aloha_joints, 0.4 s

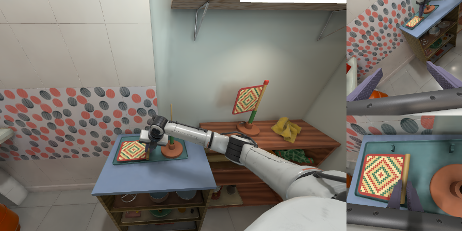R joints 53 32 -57 80 46 -70 -111, 633 -195 689, 44 10 -89, -43 -85 -30, 14. L joints -42 54 68 103 115 -83 101, 357 485 901, 62 -54 -57, -78 -54 -33, 128. Torso joints 241. Head -32 33. Camera 145 -48 1231, 71 -45 -54, -54 -84 0
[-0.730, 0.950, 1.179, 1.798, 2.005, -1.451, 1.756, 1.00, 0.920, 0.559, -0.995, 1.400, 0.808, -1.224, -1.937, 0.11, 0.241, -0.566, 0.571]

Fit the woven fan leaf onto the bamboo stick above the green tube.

[-0.731, 0.949, 1.179, 1.799, 2.005, -1.451, 1.756, 1.00, 0.927, 0.568, -0.995, 1.424, 0.800, -1.239, -1.926, 0.00, 0.241, -0.565, 0.571]
